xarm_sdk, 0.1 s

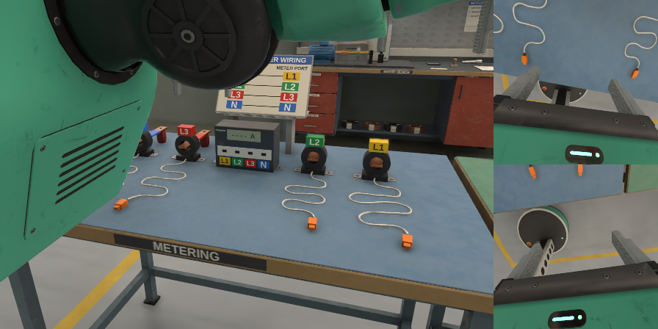R 360 -452 387, 0 0 -100, 0 -100 0, 110. L 577 -37 271, 0 0 -100, 0 -100 0, 110. Base. Camera -205 -348 419, 90 24 -37, 26 -97 -1
right.set_servo_cartesian([360.3, -451.9, 386.5, -179.9, 0.1, 0.0])
right.set_gripper_position(850)
left.set_servo_cartesian([576.7, -37.4, 271.2, -179.9, 0.1, 0.0])
left.set_gripper_position(850)
base.move(0.0, 0.0, 0.0)

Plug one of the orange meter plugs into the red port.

right.set_servo_cartesian([360.3, -452.3, 386.4, -179.9, 0.2, 0.0])
left.set_servo_cartesian([575.5, -36.5, 270.2, -179.8, 0.2, 1.0])
left.set_gripper_position(773)
base.move(0.0, -0.1, 0.0)
